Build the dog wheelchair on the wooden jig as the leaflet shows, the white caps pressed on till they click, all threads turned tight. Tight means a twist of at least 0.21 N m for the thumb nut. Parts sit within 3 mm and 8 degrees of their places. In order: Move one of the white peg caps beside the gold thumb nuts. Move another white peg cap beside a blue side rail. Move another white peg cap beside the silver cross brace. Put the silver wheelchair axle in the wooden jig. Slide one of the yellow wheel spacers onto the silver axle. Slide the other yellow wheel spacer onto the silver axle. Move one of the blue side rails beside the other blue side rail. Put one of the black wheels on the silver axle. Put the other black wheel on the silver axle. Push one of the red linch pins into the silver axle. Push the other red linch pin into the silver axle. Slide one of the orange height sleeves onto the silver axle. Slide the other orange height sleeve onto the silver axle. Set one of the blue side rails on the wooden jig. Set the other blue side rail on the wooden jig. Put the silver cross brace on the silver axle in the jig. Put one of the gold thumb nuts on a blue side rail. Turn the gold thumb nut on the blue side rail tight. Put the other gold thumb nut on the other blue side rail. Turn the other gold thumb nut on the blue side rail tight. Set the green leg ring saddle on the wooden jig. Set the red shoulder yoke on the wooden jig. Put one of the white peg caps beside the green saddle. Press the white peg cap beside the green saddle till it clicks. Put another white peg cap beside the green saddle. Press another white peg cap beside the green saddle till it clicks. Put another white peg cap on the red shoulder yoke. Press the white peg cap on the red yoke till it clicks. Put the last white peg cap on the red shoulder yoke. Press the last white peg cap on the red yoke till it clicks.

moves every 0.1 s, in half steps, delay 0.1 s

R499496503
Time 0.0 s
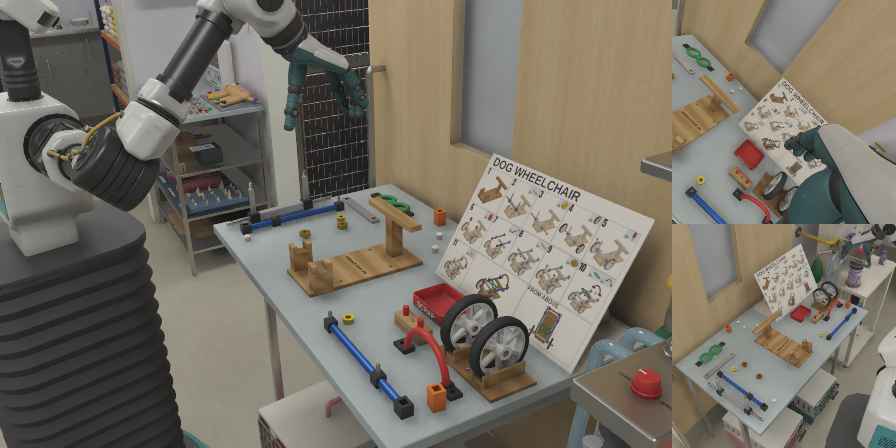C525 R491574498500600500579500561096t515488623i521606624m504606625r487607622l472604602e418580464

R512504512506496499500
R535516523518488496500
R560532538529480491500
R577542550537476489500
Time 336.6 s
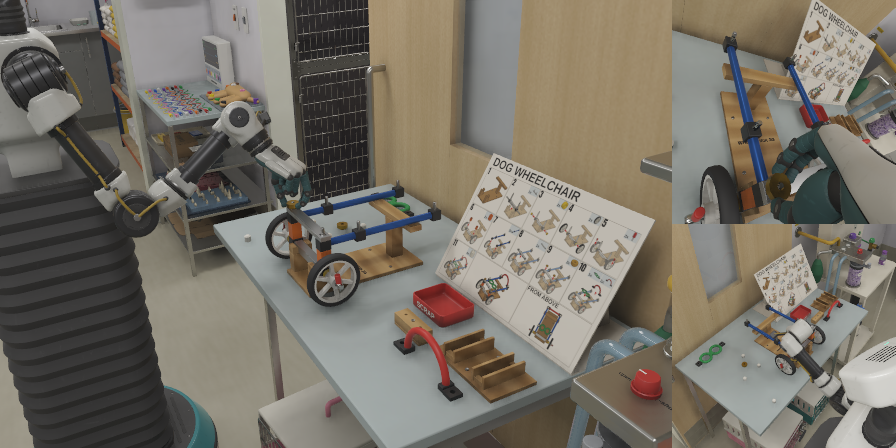C525 R469647585500600501595500468019t509530624i524563625m506564625r490542556l478542551e382643573

Rt517535484r499501500
hold
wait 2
Rt518536484
R496496502500512500500
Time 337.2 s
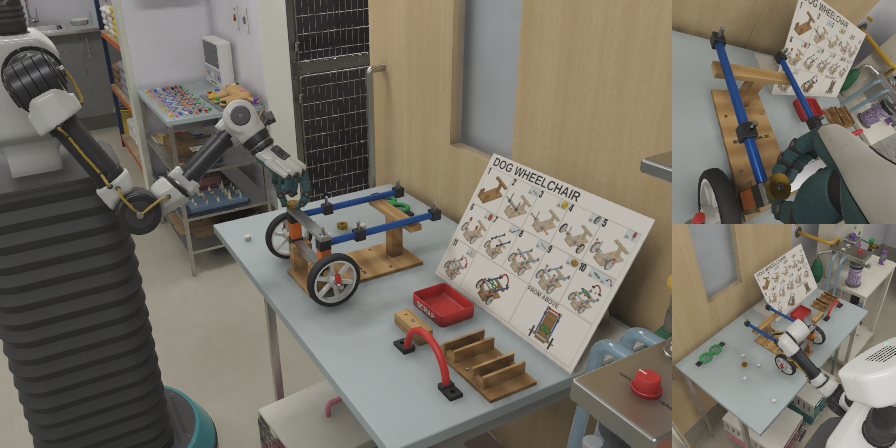C525 R469647585500600500593500463019t509530624i524563625m506564625r489543556l478542551e383643575

R498496501500532500500
R498496501500536500500
R497496504499522498500t519536483i497480492m500484493
Rm500487494
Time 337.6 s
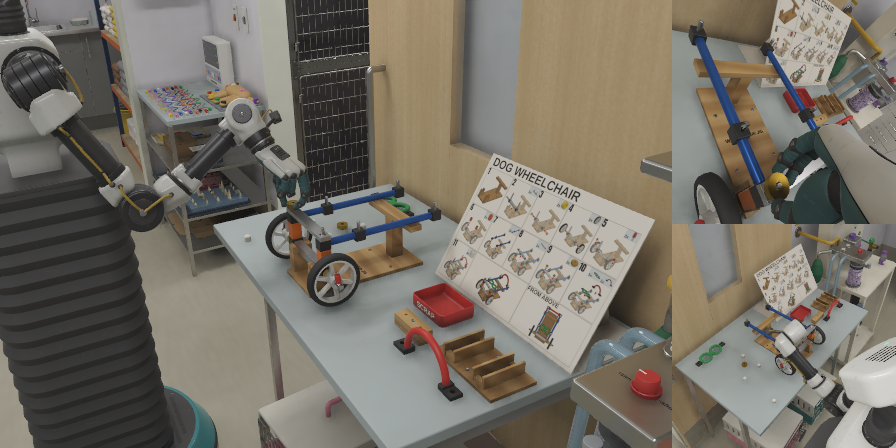C525 R469647585500600500586500449018t509530624i524564625m505561624r489543556l478542551e383643580

R500496504500504500500
hold
Rt520536482i495478491
R500496504502504499500
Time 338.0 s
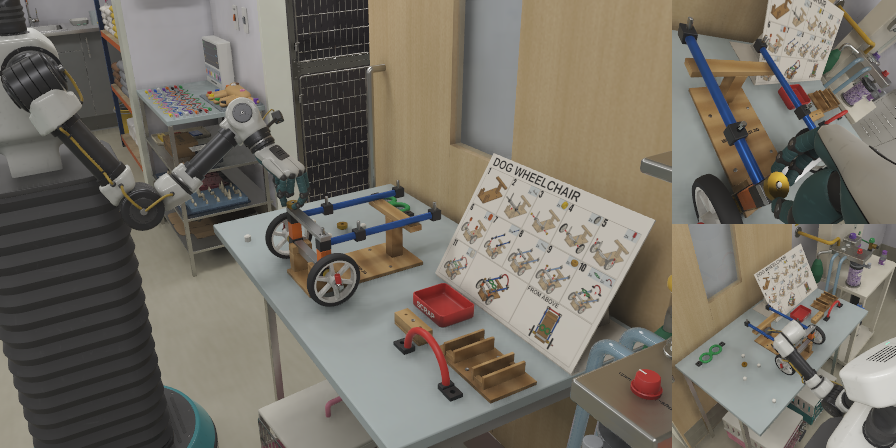C525 R468647585500600500585500447017t509530623i526564625m505561624r489543556l478542551e383643580

R500496504502520499500
R500496504500536500500
R501496506500532500500
Rt520535483i494477490m500488495
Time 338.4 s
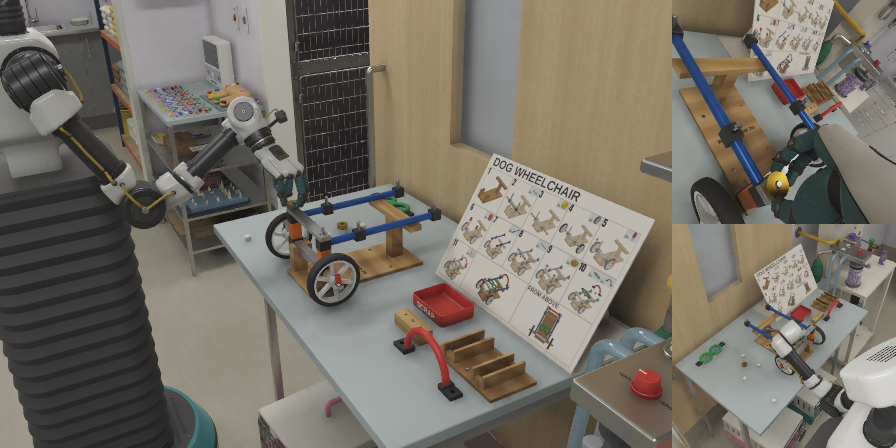C525 R468647585500600500577500436016t509531623i527564625m505561624r489543556l478542551e384642584

hold
hold
R503496505500522500500i492476490
R503496505500538500500
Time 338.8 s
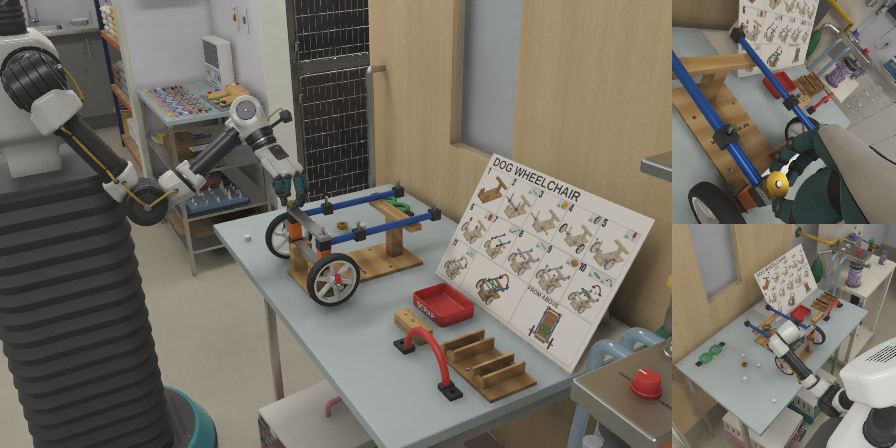C525 R468647585500600500575500433016t509531623i528563625m505560624r489543556l478542551e384641584

R503496505500532500500i493477491m500489495
Rt520535483i500478491m500493496
Rm500495497
Ri498476490m501499500
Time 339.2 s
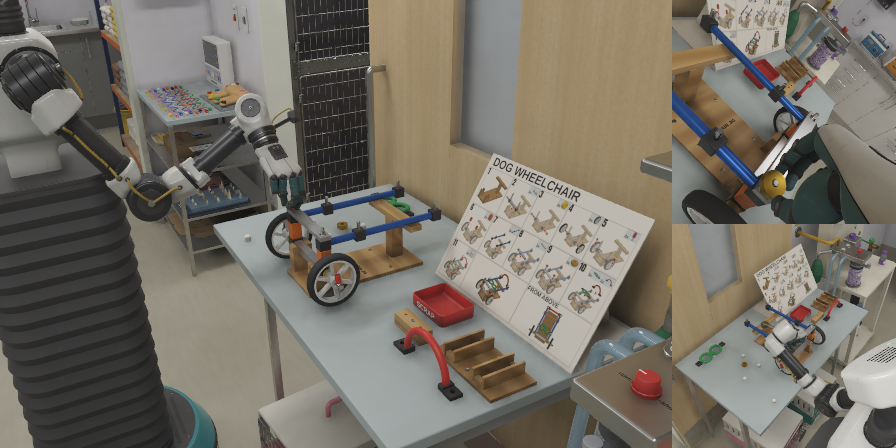C525 R467647584500600499562500421013t511532623i522565625m505554621r489543556l478542551e386640587

Ri496473489m501502502
Rt510517494i498486496m500501501
Rt501500500i502498500m500500499
Rt500497500i504502500m499502499
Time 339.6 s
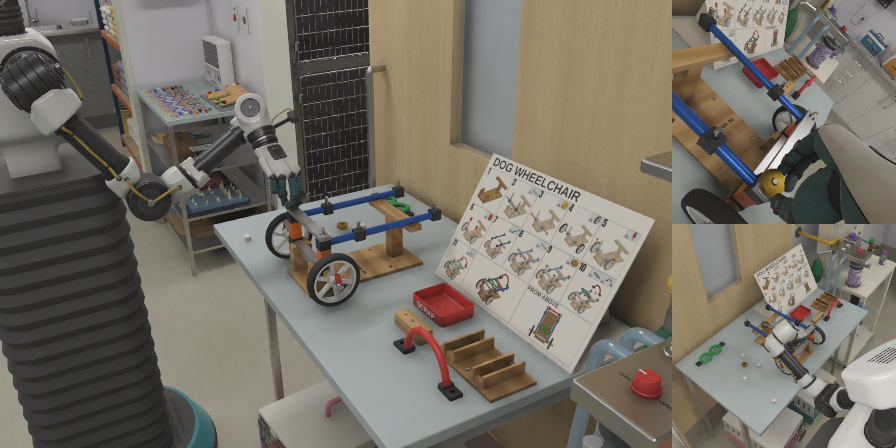C525 R467647584500600499561500421011t512533623i518565625m505553621r489543556l478542551e386640587

Rt500496500i502504500m499504500
Rt503490500i502509499m500513502r500499502l500499501
Rt504490501i502509500m500519504r500500504l501497503
Rt504493501i501504500m502522505r500499504l501498506
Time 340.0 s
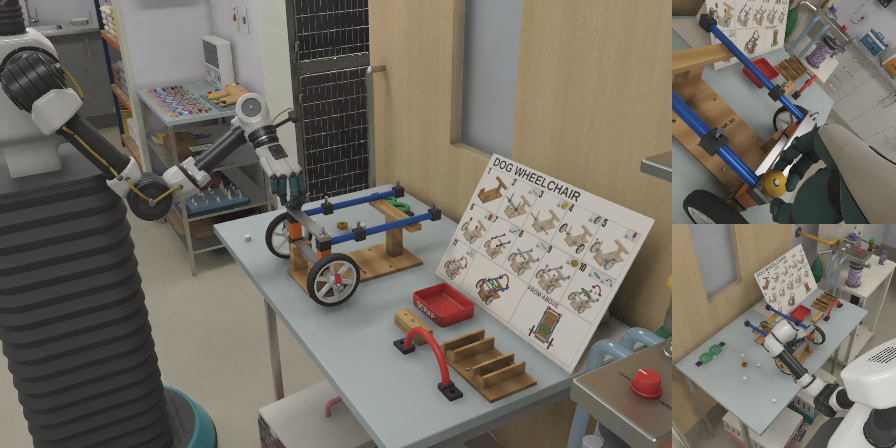C525 R467647585500600500561500421025t512525623i523573625m504558621r490542557l478542551e387640587

Ri500498500m503516503r500498506l501499504
R501496502500494500500t501501500m502503501r500498505l500500502
R497494499500486500500m501497500r500499504l500500502
R496494500500466500500t500501500
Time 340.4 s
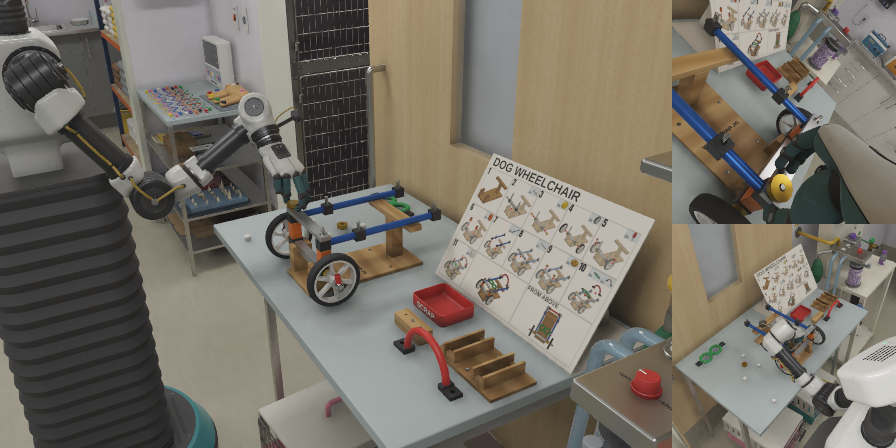C525 R469647586500600500563500423039t515521624i524573625m507576625r490540563l478540556e387640587

R496496500500442500500r500500502
R496496502500422500500l501500502
R497496499500408500500
R498496501499402498500
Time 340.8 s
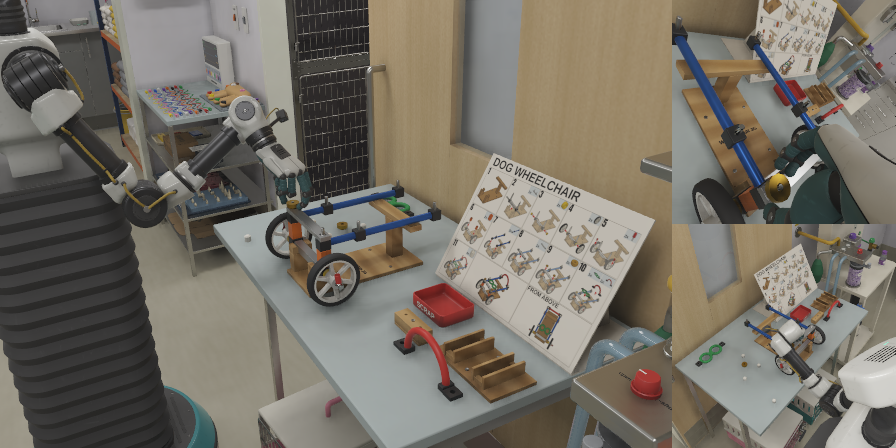C525 R469647585500600500586500448036t515521624i524573625m507573625r490540565l478540558e384642580

R498496501502400499500
R496496502502402499500
R495496503502408499500l500499501
R495496503502434499500
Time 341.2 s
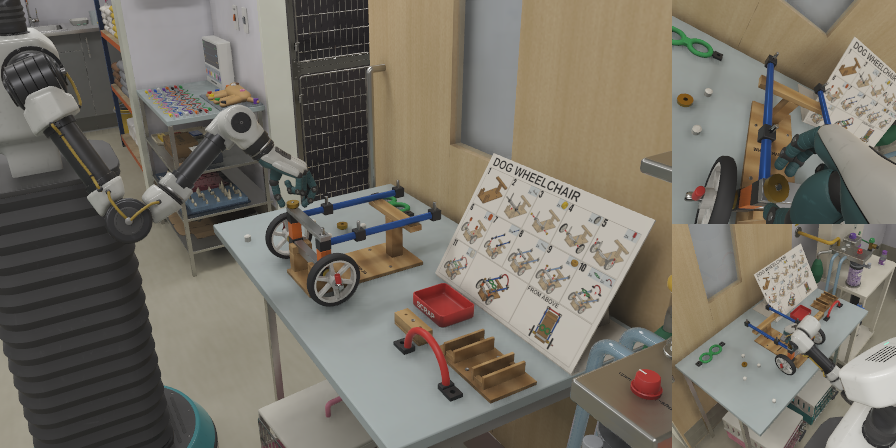C525 R469647585500600499597500522036t515521624i524573625m507573625r490540566l479540559e383639549

R497496504503466501500
hold
R500496504500500500500
hold
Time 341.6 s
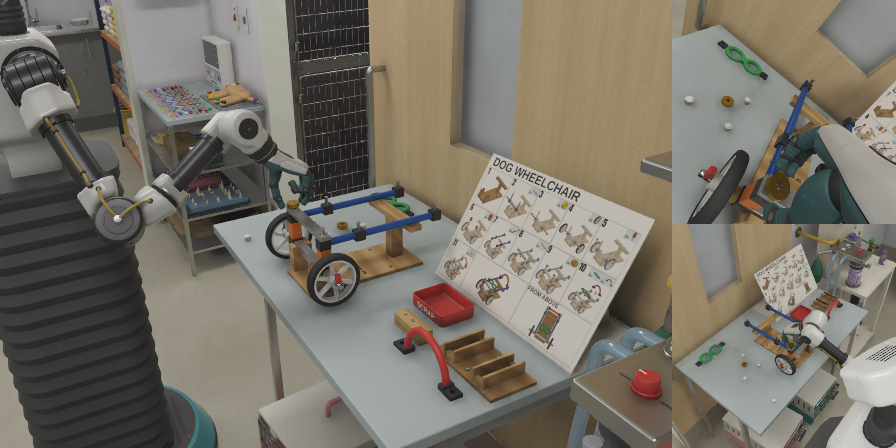C525 R469647585500600500590500544036t515521624i524573625m507573625r490540566l478539560e384636543

hold
hold
hold
R498500501
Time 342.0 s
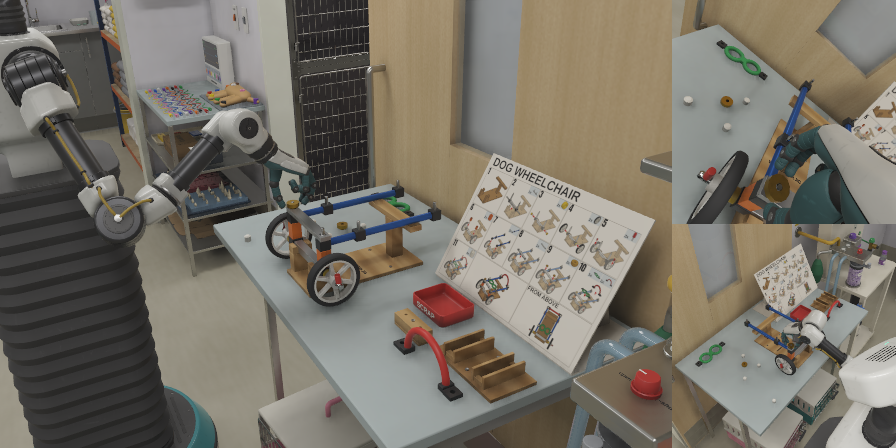C525 R469646585500600500590500543036t515521624i524573625m507573625r490540566l478539560e384636543

hold
hold
hold
Rt500504500i500496500m500496500
R497498504
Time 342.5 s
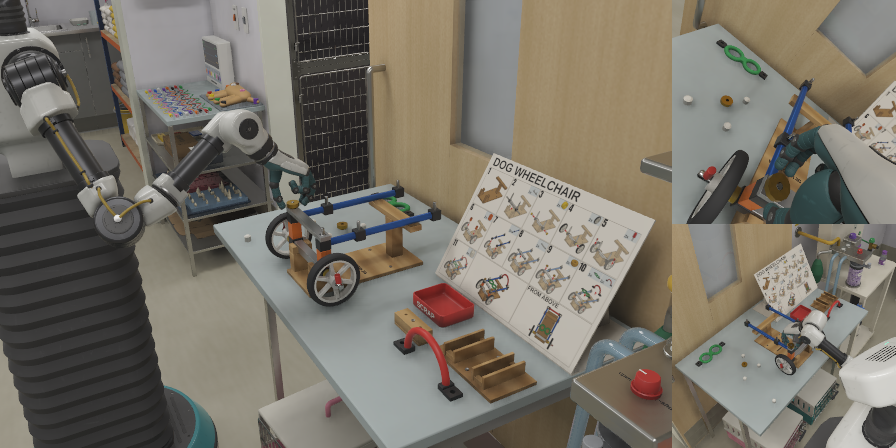C525 R469647585500600500590500543036t515521624i524572625m507572625r490540566l478539560e384636543

Rt500504500i500495500m500496500
R497498504500504500500t500504500i500495500m500496500
R499496503500526500500m500496500
R499496503500552500500t500499500i500495500m500496500
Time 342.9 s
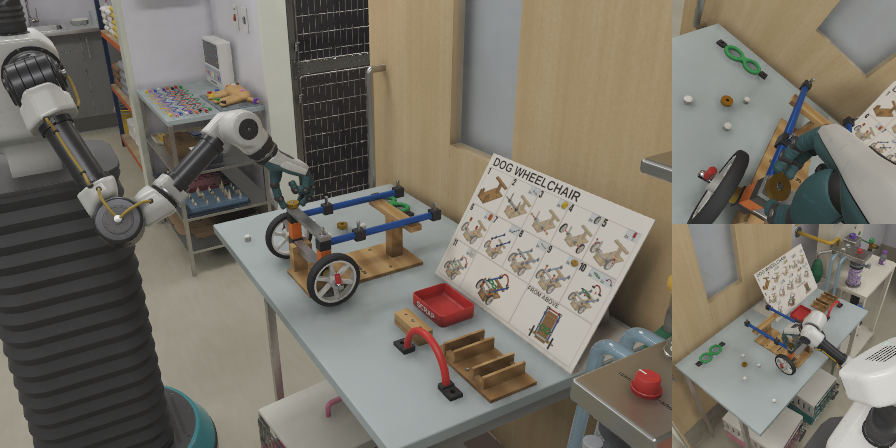C525 R469647585500600500591500541026t515526624i524566625m507567625r490540566l478539560e384637545

R497496504500568500500i501500500m500496500
R497496504500566500500t501507498i500497499m499497499
R496498502498544501500t502521494i498491497m499491496r500500498l501501498
Rt503533488i497485495m499485493r500500497
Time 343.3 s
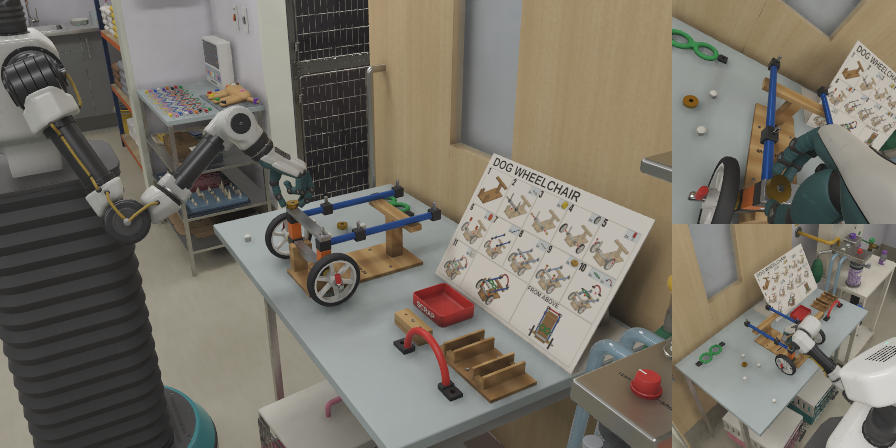C525 R469647586500600501600500504025t515526624i524565625m507566626r490540566l478539560e382642559

Rt505534486i497484494m499482492l501501497
Rt505534486r500500497l501500497
Rm499481492r500500497
R499496498500510500500l500500498
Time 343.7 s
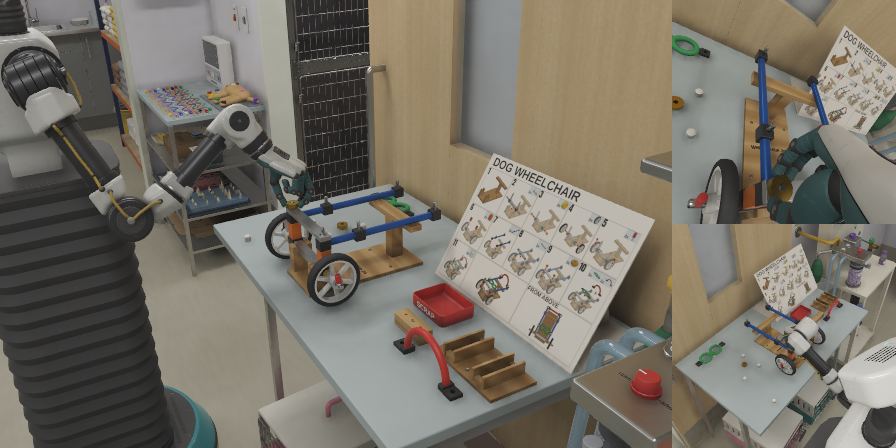C525 R469647586500600500600500496020t514529624i523562625m506566625r490540563l479540557e382643563

R499496498500530500500r500500497l500500498
R499496498499534498500
Rt507534486r500501497l500501498
hold
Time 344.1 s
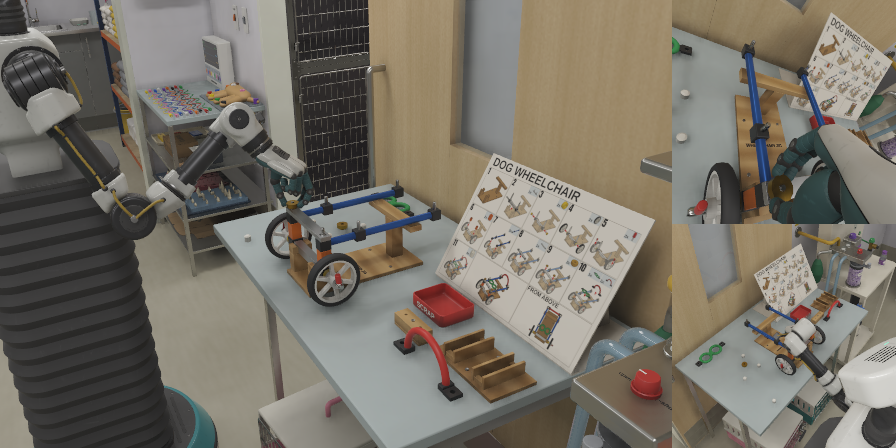C525 R469647586500600501598500482020t511529624i523562624m507566625r490540560l479540554e382643569

R498496496500502500500t511534486r500501498l500501498
hold
R498496496498506501500
R498496496498522501500r500501499l500501499
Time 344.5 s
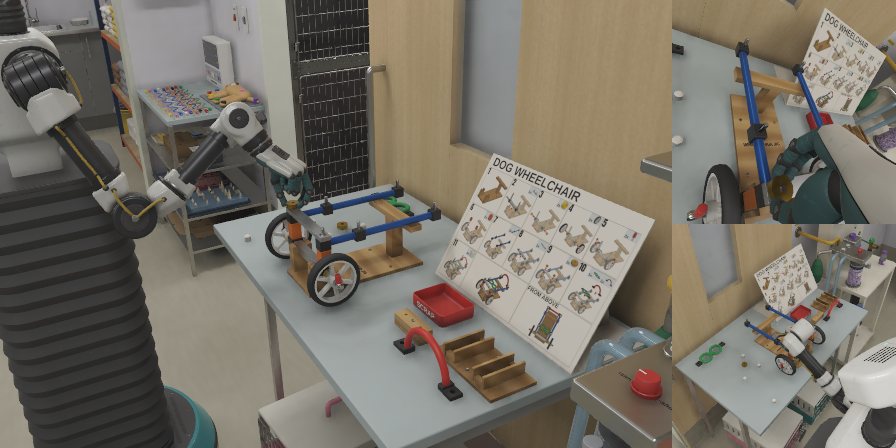C525 R469647586500600501598500480020t511529624i524562624m507566625r490541557l478541552e382643569

R499496498500536500500
R497496499499530498500t512534485
Rr500501499
hold
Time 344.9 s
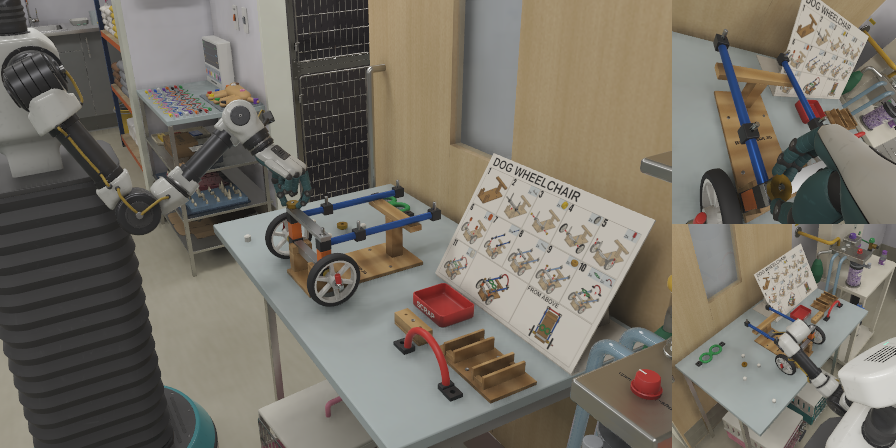C525 R469647586500600500593500463020t510529624i523563625m507565625r490542557l478542551e382643575

hold
Rt514534485i497483494m498483492
hold
hold
hold
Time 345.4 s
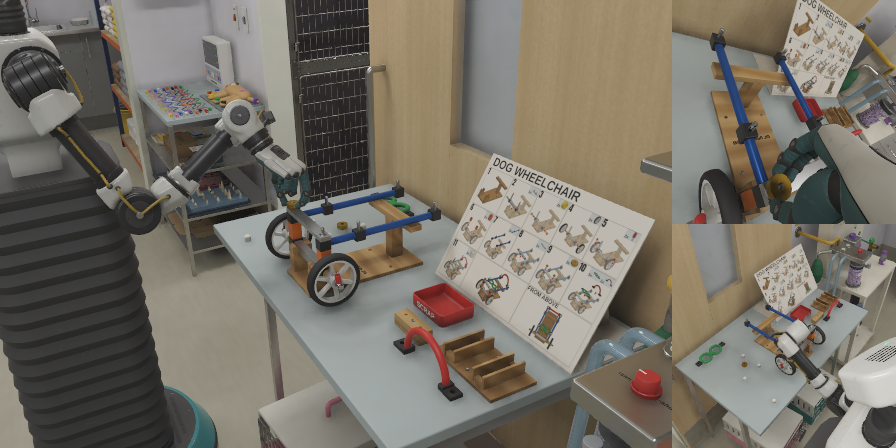C525 R469647586501600500593499463020t511529623i523563625m505564625r490543556l478542551e382643576

R498496501500522500500
R498496501500538500500
R497496504500532500500t515534485m501484493
hold
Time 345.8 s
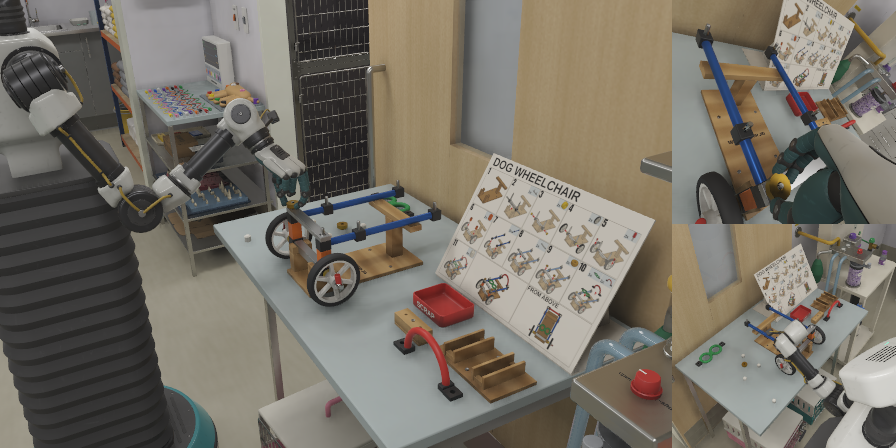C525 R469647586501600500588499452020t510529623i523563625m505564625r490543556l478542551e383643579

hold
hold
Rt504532486m499483492
R497492499t502525490i498487495m499487494
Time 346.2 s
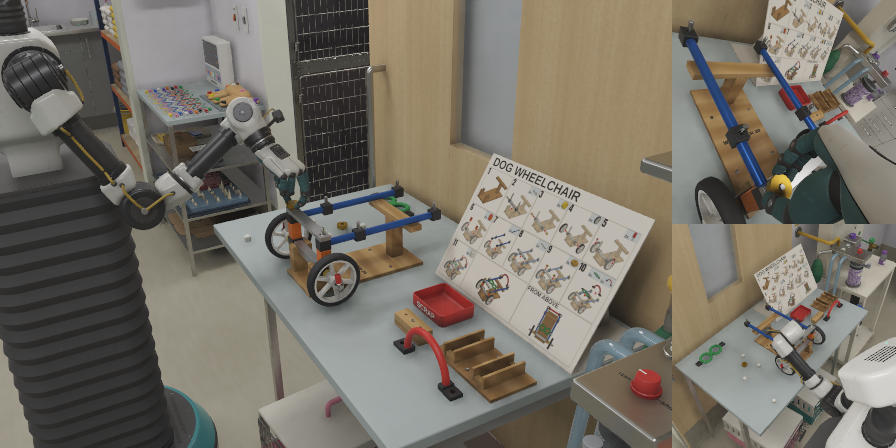C525 R469647586501600500585499447018t521530624i523562625m507565625r490543556l478542551e383643581

R497484499t500519494i499491497m499490496
R497476499t500515496i499493498m499492497
R496472502t499512497i499494498m500493498
R495470503t499509497i499495498m500494497
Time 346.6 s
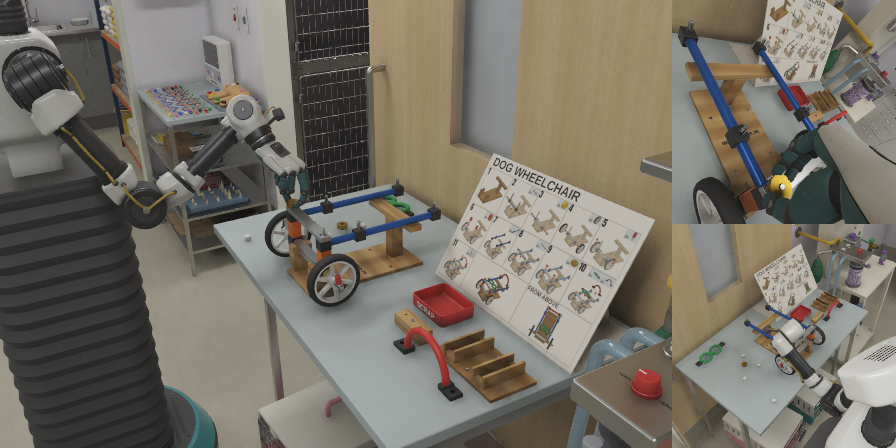C525 R469645585500600500585500447019t520530624i524563625m506566626r490543556l478542551e384642581

R495468504t499506498i499495498m500494497
R495476503t496505499i500498500m500496499
Rt496500501
Rt496496503i501501502m501500502r500498510l501497509
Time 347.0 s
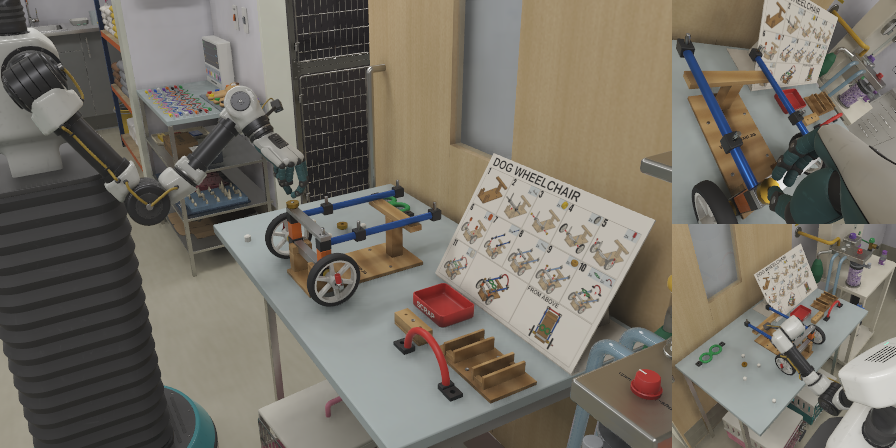C525 R468640586501600500584499446006t518538622i523558624m506560623r490543556l478542551e386641582

Rt498497502i501499501m500498501
R498498501t499500501i501498501m500498501
Rt500504500i500496500m500496500
Ri500495500m500496500
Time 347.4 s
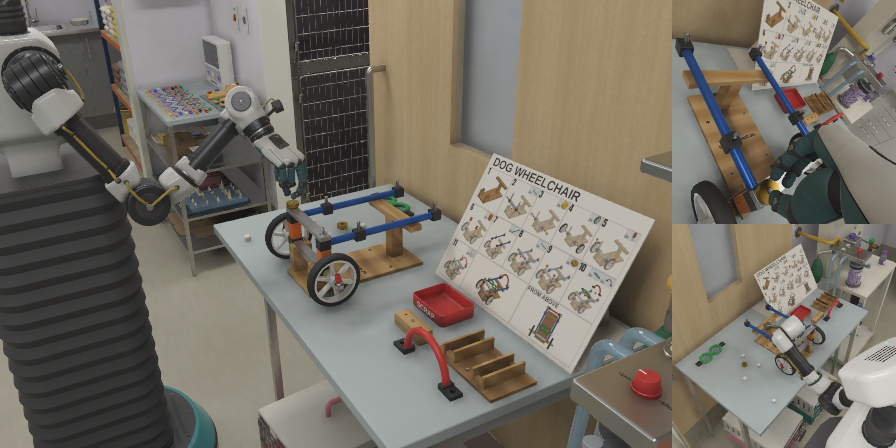C525 R469641585500600500584500446007t515536624i524558625m506558625r490540566l479539560e386641582

Rt500504500i500495500m500496500
Rt500493500i500505500m500507500
R498496501t500482500i500516500m500518500
R498492501
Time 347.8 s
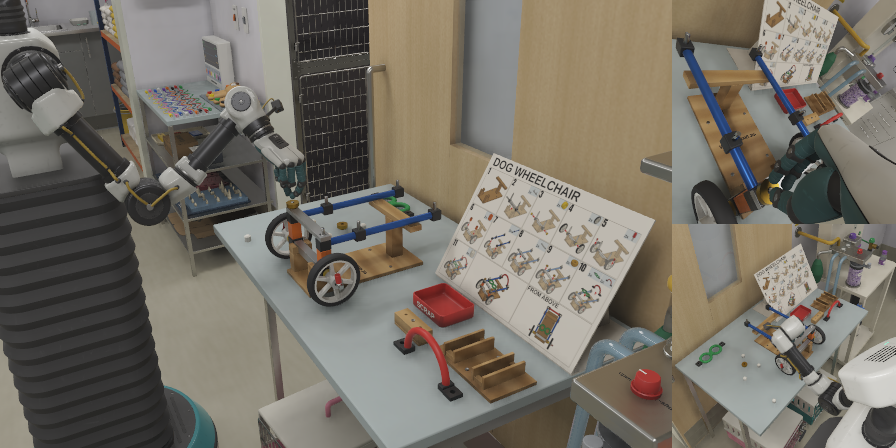C525 R469641586500600500584500446006t515536624i524556625m506558625r490541566l479539560e386641582

R498476501i500514500
R496458502
R496446502
R496450502i500501500
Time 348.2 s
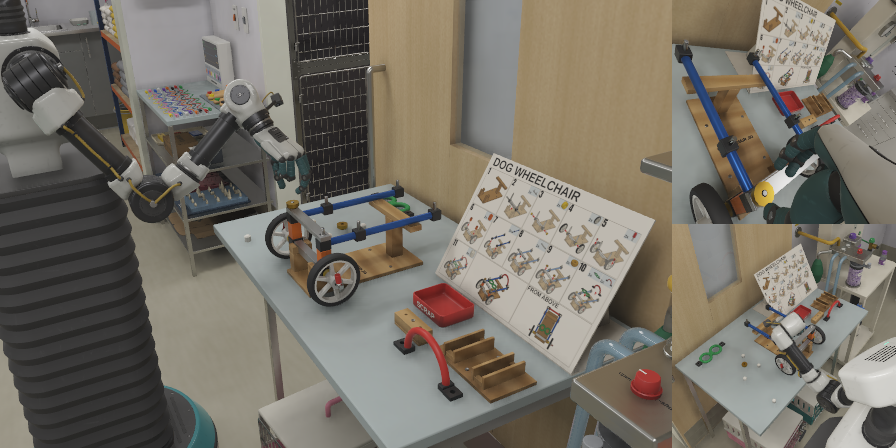C525 R469636586501600500584499446037t515521624i524573625m506573625r490541566l479539560e388639582

R496466502
hold
hold
hold
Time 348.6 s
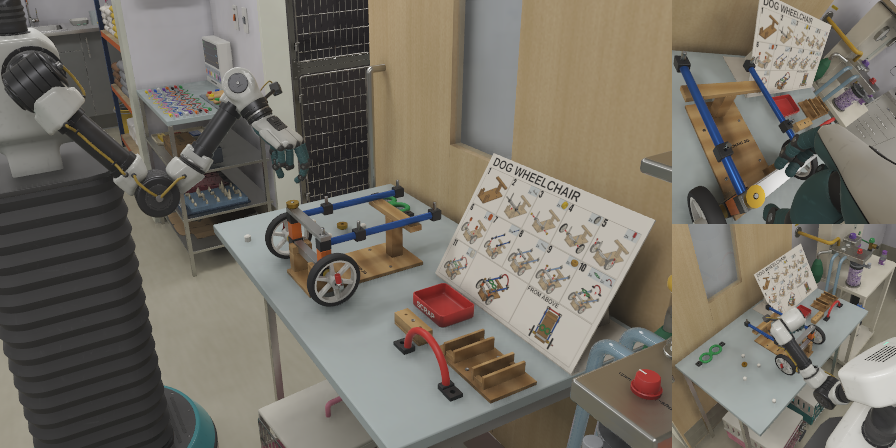C525 R469631586500600500584500446037t515521624i524573625m506573625r490541566l479539560e392637584

R505502515500492500500t500496500i500504500m500505500
R515506533500484500500
R525506552500474500500
R530502563499466498500
R534494568499462498500
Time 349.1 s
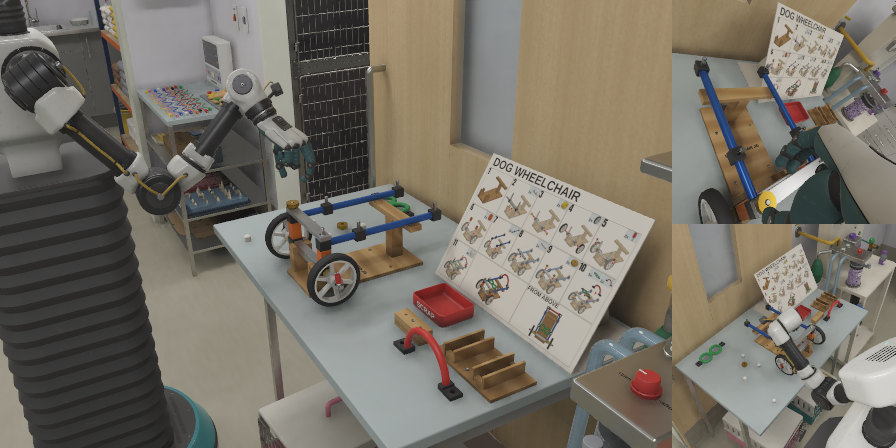C525 R472632591500600500589500455045t515517624i524577625m506577625r490541566l479539560e392636587

R534490568500462500500
R534488568500464500500
R534490568502464499500
R534494568502462499500
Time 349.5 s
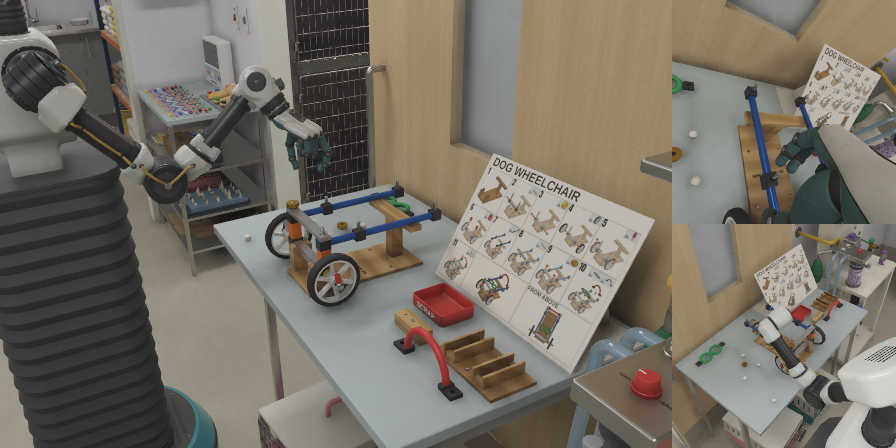C525 R479631605500600499598500480045t515517624i524577625m506578625r490541566l479539560e395632595

R533502569502462499500
R533516569499462498500
R534530568499464498500
R533550564502466499500
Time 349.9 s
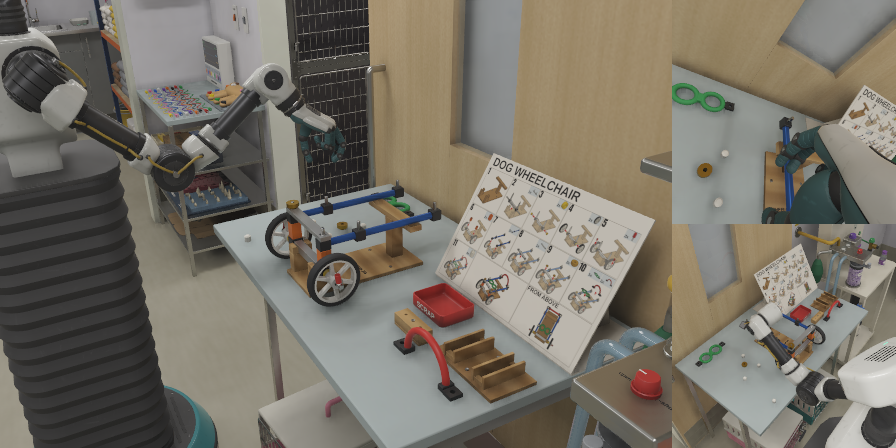C525 R487632619500600500600500507046t515517624i524577625m506578625r490541566l479539560e398627600

R530568559502468499500
R524584551502472499500
R519592540500478500500
R512600530500482500500
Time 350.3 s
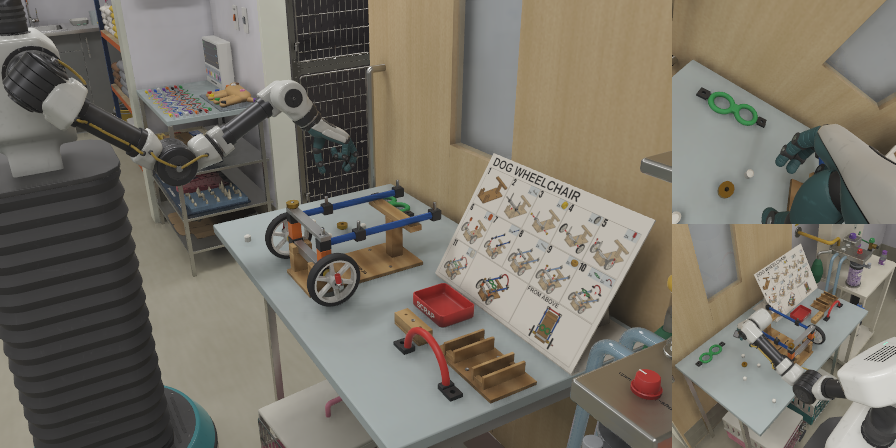C525 R493645631500600500596500529046t515517624i524577625m506578625r490541566l479539560e399625602

R508600523501488497500
R504590514501492497500
R501572506
R499550503
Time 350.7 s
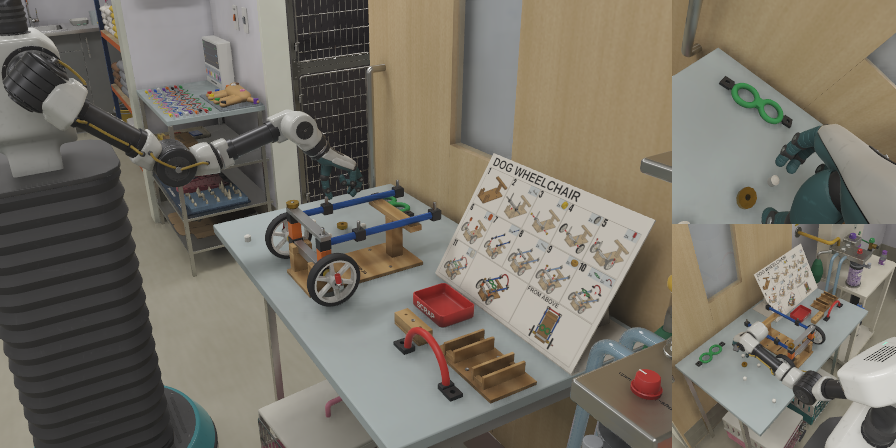C525 R496665636500600500592500538046t515517624i524577625m506578625r490541566l479539560e398626602

R498530501
R498512501
hold
hold
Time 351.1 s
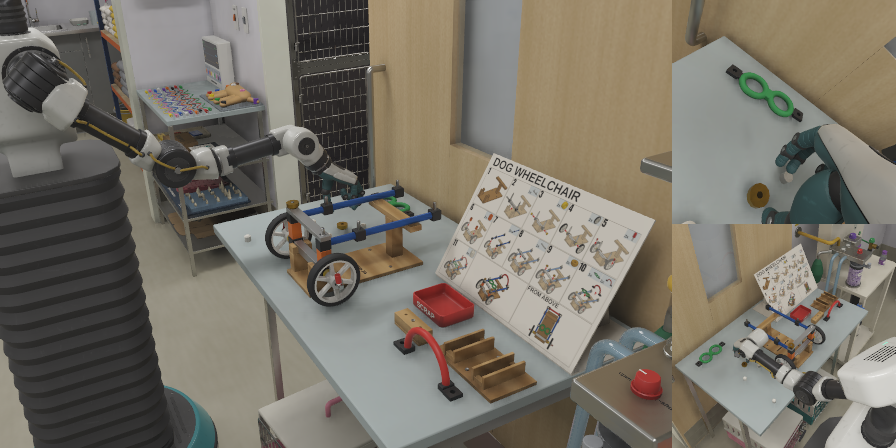C525 R496673636500600500592500539046t515517624i524577625m506578625r490541566l479539560e398626602

hold
R496516500
R496536500500498500500
R496548500
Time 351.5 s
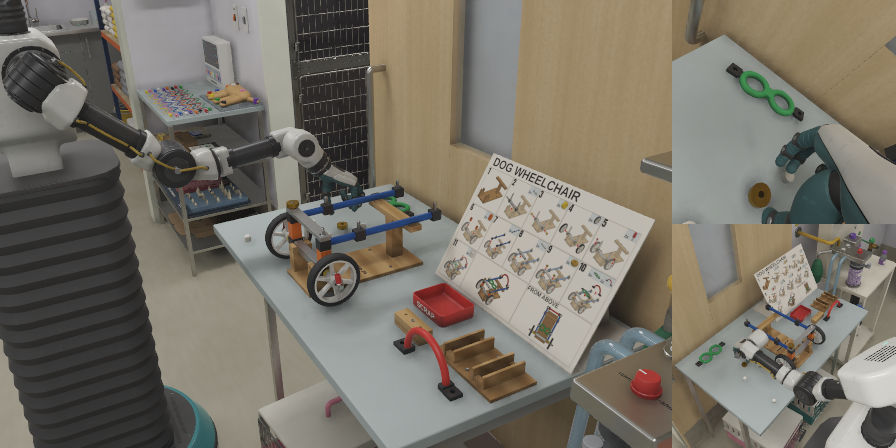C525 R496677636500600500592500539046t515517624i524577625m506578625r490541566l479539560e398626602

R498542501
R496534502
R496524502
hold
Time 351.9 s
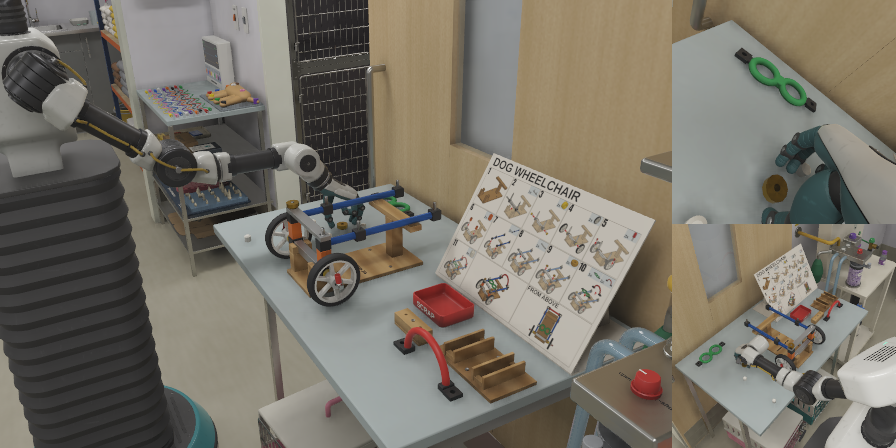C525 R496685636500600500592500539046t515517624i524577625m506578625r490541566l479539560e399625602

hold
R497496499
Rt500505500i500495500m500496500
hold
R496496502t500505500i500495500m500496500
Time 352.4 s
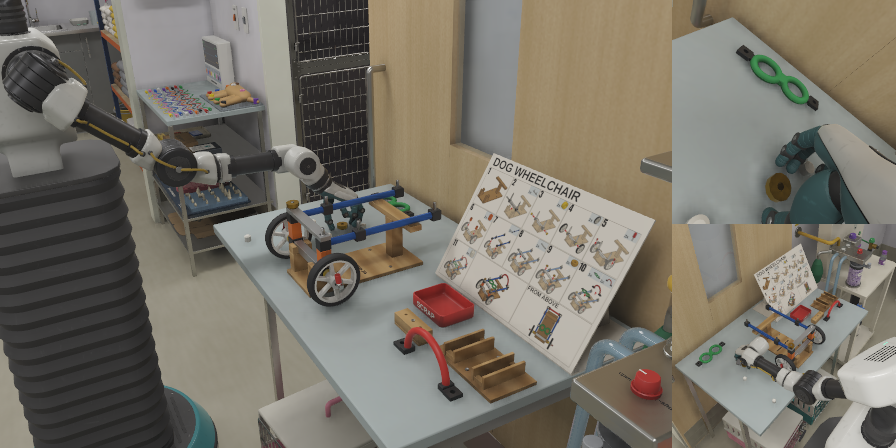C525 R496686636500600500592500539044t515518624i524576625m506577625r490541566l479539560e399625602

Rt500504500i500495500m500496500
Ri500495500m500496500
Rt500503500i500495500m500496500
Rt500503500i500495500m500496500
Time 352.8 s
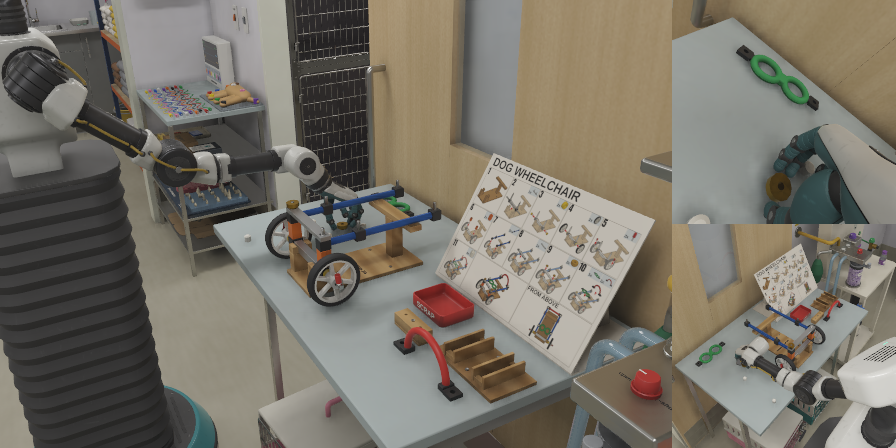C525 R496686636500600500592500539032t515523624i524569625m506572625r490541566l479539560e399625602

Rt500503500i500495500m500496500
Rt500503500i500495500m500496500
Rt500499500i500499500m500496500
Rm500496500
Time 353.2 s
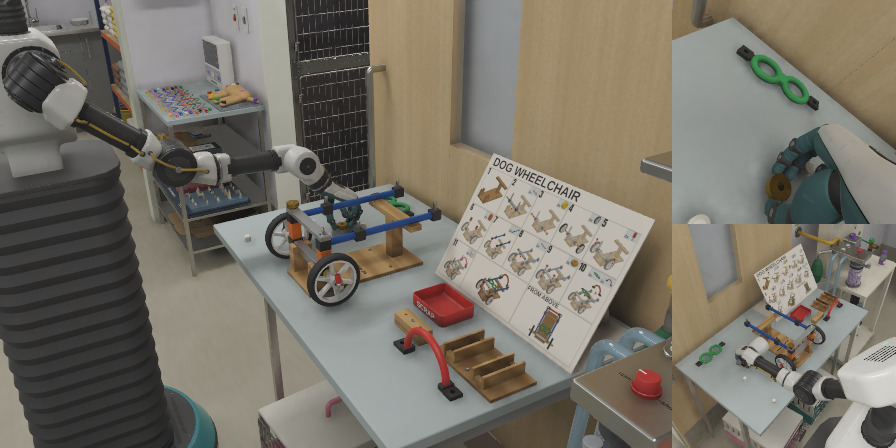C525 R496686636500600500592500539025t515525624i524565626m506567625r490541566l479539560e399625602

Rm500496500
Rm500495500
Rt500506499i499496499m500499499
Rt501514497i499493498m500497498r500500497l500500498
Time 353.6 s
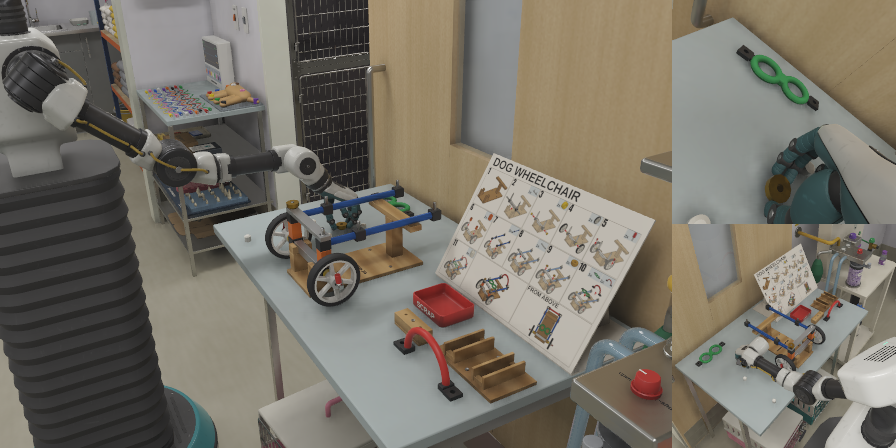C525 R496686636500600500592500539025t515523624i524564626m506563625r490541566l479539560e399625602

Rt501515497i499493498m500497498l501500497
R498494501t501516496i499492498m500494498
R498486501t502518495i498490497m500493497r500500497l501501497
R498476501t502519495m500492497
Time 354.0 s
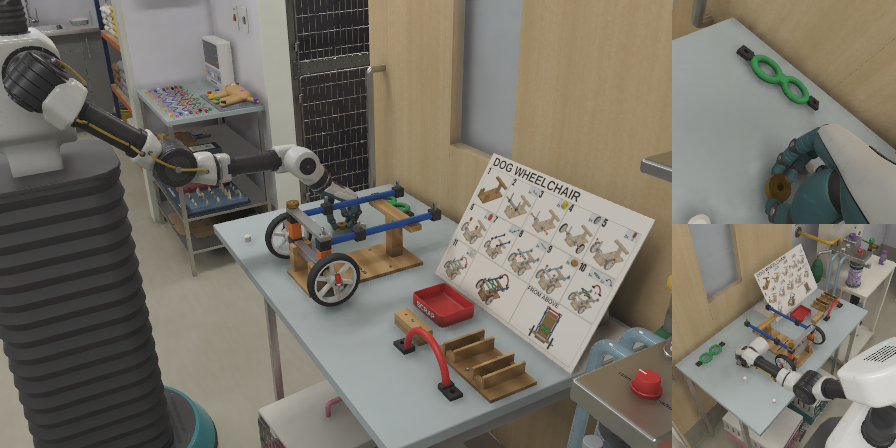C525 R496686636500600500592500539022t515526624i524563625m506563625r490541563l479539557e399625602

R497470499i498488496m499491496r500500497l500500497
R498472501t502519495r500500497l500500498
R496482502t502520494i498487496m499490496l500500498
Rt503523492i498486495m500490496r500501497l500501498
